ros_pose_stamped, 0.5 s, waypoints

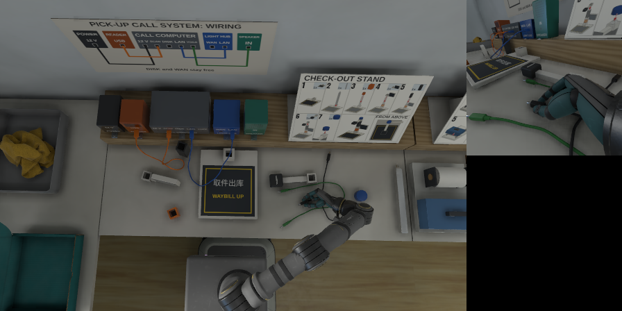R 382 -262 12, -26 71 -65, 94 34 0, 2, tips 14 29 104, 13 49 106, 6 38 53. Base. Camera 272 22 1314, 22 0 -98, 1 -100 0
pose: {position: {x: 0.3817, y: -0.2621, z: 0.0123}, orientation: {x: -0.524, y: -0.742, z: -0.240, w: 0.342}}
gripper: {position: 0.0023}
thumb: {thumb_x: 0.0137, thumb_y: 0.0289, thumb_z: 0.1045}
index: {index_x: 0.0133, index_y: 0.0495, index_z: 0.1061}
middle: {middle_x: 0.0057, middle_y: 0.0381, middle_z: 0.0533}
base: {forward: 0.0000, left: 0.0000, turn_left: 0.000}

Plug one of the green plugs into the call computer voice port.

pose: {position: {x: 0.3811, y: -0.2629, z: 0.0127}, orientation: {x: -0.524, y: -0.742, z: -0.240, w: 0.342}}
gripper: {position: 0.0099}
thumb: {thumb_x: 0.0136, thumb_y: 0.0231, thumb_z: 0.1045}
index: {index_x: 0.0129, index_y: 0.0558, index_z: 0.1051}
middle: {middle_x: 0.0058, middle_y: 0.0371, middle_z: 0.0566}
base: {forward: 0.0001, left: 0.0007, turn_left: 0.001}
